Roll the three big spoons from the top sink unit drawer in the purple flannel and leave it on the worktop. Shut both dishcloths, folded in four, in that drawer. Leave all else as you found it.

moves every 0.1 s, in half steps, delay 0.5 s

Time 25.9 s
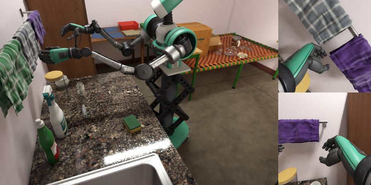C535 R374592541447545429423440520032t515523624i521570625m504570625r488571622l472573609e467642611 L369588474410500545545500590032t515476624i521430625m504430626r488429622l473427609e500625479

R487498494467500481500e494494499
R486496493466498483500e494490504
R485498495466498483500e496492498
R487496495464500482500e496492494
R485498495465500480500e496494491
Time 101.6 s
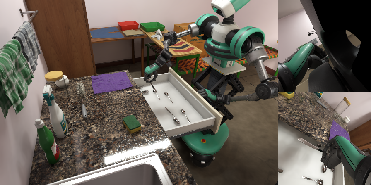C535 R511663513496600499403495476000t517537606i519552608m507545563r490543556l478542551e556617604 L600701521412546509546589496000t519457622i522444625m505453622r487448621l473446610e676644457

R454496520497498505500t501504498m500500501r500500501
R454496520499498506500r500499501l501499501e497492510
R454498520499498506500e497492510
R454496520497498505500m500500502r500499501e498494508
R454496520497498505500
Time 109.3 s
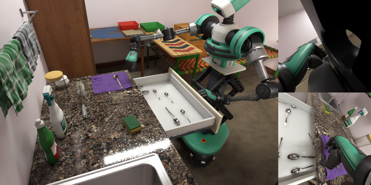C535 R484656543498600498478497402011t518528606i518566608m507544574r490540566l479539560e554613618 L600701521412546509546589496000t519457622i522444625m505453622r487448621l473446610e676644457

hold
hold
B498500500
B496500500
B494500500
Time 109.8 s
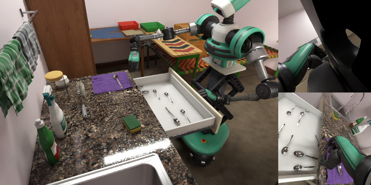C535 R489656544499600499499499400011t518528606i518566608m507544574r490540566l479539560e554612617 L600701521412546509546589496000t519457622i522444625m505453622r487448621l473446610e676644457

B492500500
B491500500
B490500500
B490500499
B490500499
B491500500
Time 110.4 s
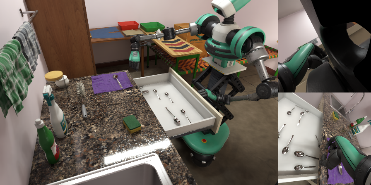C535 R490656545499600500498500400011t518528606i518566608m507544574r490540566l479539560e555612617 L601701521412546508546589496000t519457622i522444625m505453622r487448621l473446610e677644457

L506496505 B492500500
B493500500
B495500500
hold
hold
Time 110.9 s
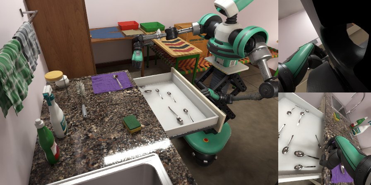C535 R495656547499600500498500400011t518528606i518566608m507544574r490540566l479539560e560612619 L606701523412546508546589496000t519457622i522444625m505453622r487448621l473446610e681644459

hold
hold
hold
R507524499498494504500 L502498501500500500500
R513550497498490508500
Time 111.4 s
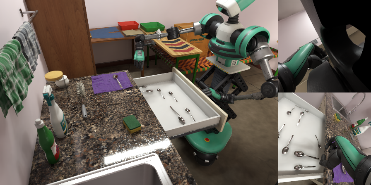C535 R498656547499600499498499400011t518528606i518566608m507544574r490540566l479539560e563612620 L609701524411546508546589496000t519457622i522444625m505453622r487448621l473446610e684644460

R513564496498488508500
R513562496498486508500
R514564494498486508500
R513562496497488510500 Lt505471483i498520490m500502498
R511562496498490508500
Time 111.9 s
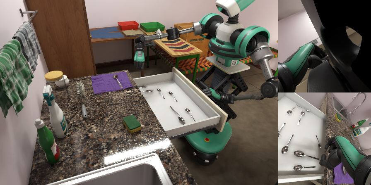C535 R499660547498600499501499400011t518528606i518566608m507544574r490540566l479539560e563613620 L609701523411546509545589496000t520456622i522444625m505453622r487448621l473446610e684644460

R508562497499492506500 Lt503471483m500501499
R505562498 Lt503471483i500520491m500502500r500502500l500502500
R501562498 Li501519492
R500562500
R502558501 Lt502471483i500520491m500502499l503503499
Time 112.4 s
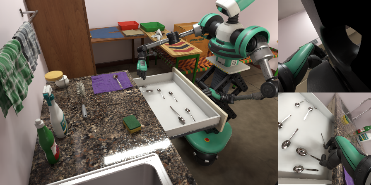C535 R501675546491600497512498401011t518528606i518566608m507544574r490540566l479539560e566622621 L609701523412546509546589496000t520456622i521444625m505454622r487448621l473446610e684644460

R501536503 Li503516493
Li503517493l499502499
Li500520491l500501499
Li499521490
Lt502471483i496524487m500501499l503500499
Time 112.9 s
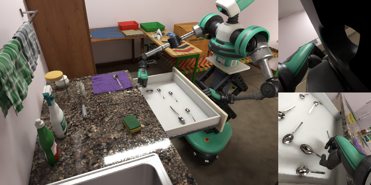C535 R502694545489599496515498401011t518528606i518566608m507544574r490540566l479539560e568628616 L608701524412546509546589495000t519455621i516445624m505455621r487450621l473448610e684644460

Lt501471483i498522489l501499500
Lt502471484i499521490l497498500
R502496501 Li500520491m500501500l495497501
hold
Lt502471483r500501500l502499500
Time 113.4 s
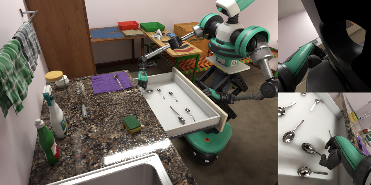C535 R502697545488599496515498401011t518528606i518566608m507544574r490540566l479539560e569629613 L608701523412546508546589496000t520455621i521445625m505456621r487450621l476450608e684644460

Li502519492m500502499l499500500
hold
R500504500
R498512499
R496516498 Lt502471484i502520491m500503499l503501500
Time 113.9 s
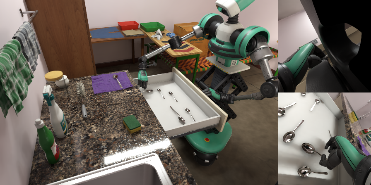C535 R502697545488599496515498401011t518528606i518566608m507544574r490540566l479539560e569629614 L608701524412546509546589496000t519455622i517445625m505456621r487450621l473447609e684644460

R495518497500498500500
R494518499 Lm500503498l500501500
R496518498
R497518501499500502500 Lt502470483i503519492m501504497r500501500
R500518500e506482452
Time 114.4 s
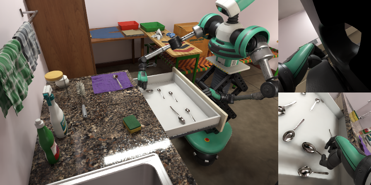C535 R502699545489599496515498401011t518528606i518566608m507544574r490540566l479539560e569629612 L608701524412546509546589496000t518455622i518445625m505456621r487451621l473447609e684644460

R502514501e507480450
Lt501470483i500523489m501504498l502501500
hold
hold
Lm500502499r500501500
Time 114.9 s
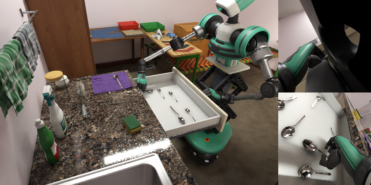C535 R501703545489599496516498401011t518528606i518566608m507544574r490540566l479539560e570627603 L608701524412546509546589496000t518455622i517445625m504457621r487451621l473448609e684644460

R502498501 Ll498500500
hold
Li499523488m501504497l501500500
Rt500505500i500495500
hold
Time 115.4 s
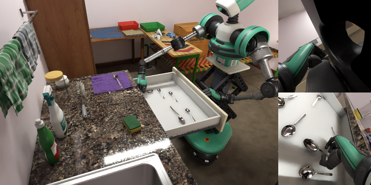C535 R501706545489599496516497401011t518528606i518566608m507544574r490540566l479539560e571625596 L608701523412546508546589496000t519455622i520445625m505458620r487452621l475449609e684644460

Ri500495500 Lt500469483l498500500
Ri501495500
Rt500501500i501495500
Rt500501500i501495500 Lt499469482i499523489l501500499
Rt500503500i500495500
Rt500503500i500495500
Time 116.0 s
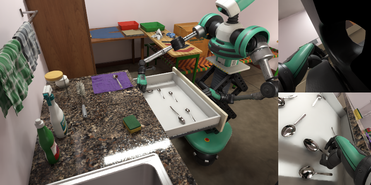C535 R501706545489599496516497401006t518531606i518562608m507544574r490540566l479539560e571625596 L608701523411546508546589496000t518455622i520446625m505459620r487453621l476449609e684644460

Rt500504500i500495500 Ll498498501
Rt500503500
Rt500503500
Rt500504500 Ll501500500
Rt500505500
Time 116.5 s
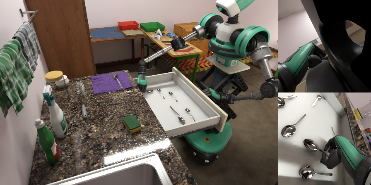C535 R501706545489599496516497401001t518534606i519556608m507544574r490540566l479539560e571625596 L608701523411546509546589496000t518455623i520446625m505459620r487453621l475449608e684644460

Rt500500499i500499499 Ll499500500
Rt501502498i501497498m499500499r500501499l500500498
R500500500t500500498i500498498l500500499e499508515
R502500501499502502500t500497500i499505499e496522543 Ll501501500
Rt500491502i499512500m500500501r500500501e498526553
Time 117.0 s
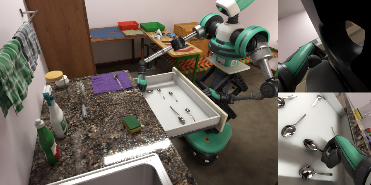C535 R501706545489599496516497401000t518539607i519551609m507544574r490540566l479539560e571625596 L608701523411546509546589496000t518455623i520445625m505459620r487453621l474448609e684644460

R504496502498502504500t500490501i498514500l500500501
R504500502t500492500
R502498501498502504500
R502498501
R504498502498502504500 Lt498469482l501500500
hold
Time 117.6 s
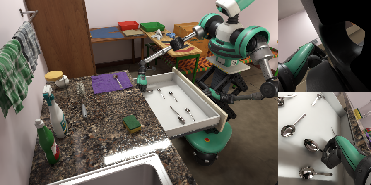C535 R501705545488599496515497401000t517536607i519556607m506544573r490541565l479539559e570628603 L608701523411546509546589496000t518455623i520445625m505459620r487453621l474448609e684644460

R501498503498502504500 Ll498500500
hold
R501500503498502504500
R502498501 Lm501503499l501501500
hold
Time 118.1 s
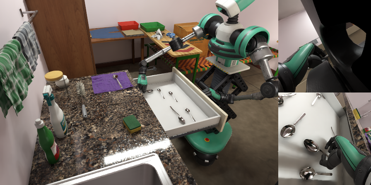C535 R501705545485599495514497401011t517529606i517566608m506544574r490540566l479539560e570631610 L608701523411546509546589496000t518455623i520445625m505459620r487453621l475449609e684644460

Lm501504498
hold
hold
R500500500
R500504500
